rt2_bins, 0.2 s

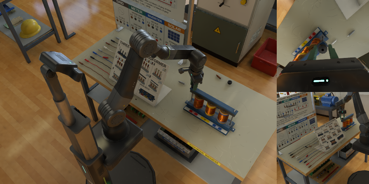R 538 -211 190, 0 0 -100, 60 80 0, 38. Base. Camera -432 -712 1437, 45 45 -77, 66 -75 -5

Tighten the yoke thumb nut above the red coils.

0 128 128 128 128 128 209 168 128 128 128
